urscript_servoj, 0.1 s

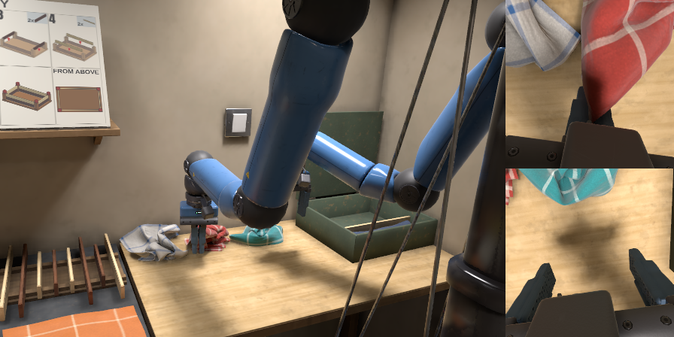R joints -27 16 94 -2 -106 25, 499 -16 133, 9 0 -100, 1 -100 0, 94. L joints 0 17 77 0 -95 -17, 544 218 49, 0 0 -100, -30 -96 0, 7. Torso joints 755. Base. Camera -424 577 549, 85 -45 -26, -45 -89 5
servoj([-0.4639, 0.2786, 1.6442, -0.0410, -1.8428, 0.4447]) # right
rq_move(0) # right
servoj([0.0046, 0.3052, 1.3455, 0.0004, -1.6504, -0.3047]) # left
rq_move(236) # left
set_torso([0.755])
set_base([0.000, 0.000, 0.0000])

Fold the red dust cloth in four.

servoj([-0.4644, 0.2781, 1.6452, -0.0415, -1.8431, 0.4450]) # right
servoj([0.0272, 0.2437, 1.4479, 0.0006, -1.6917, -0.3454]) # left
rq_move(234) # left
set_base([0.000, 0.000, 0.0001])
